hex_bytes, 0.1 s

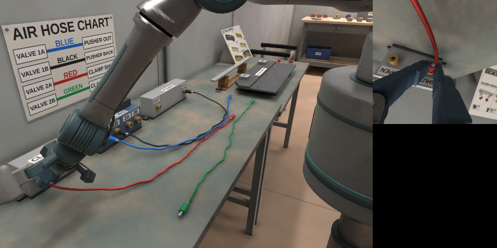R -358 437 568, -62 72 31, -45 0 -89, 13. Base. Camera 1346, 0 44 90, 100 0 0

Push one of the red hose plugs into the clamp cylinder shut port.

800800800800800800BBE800800800
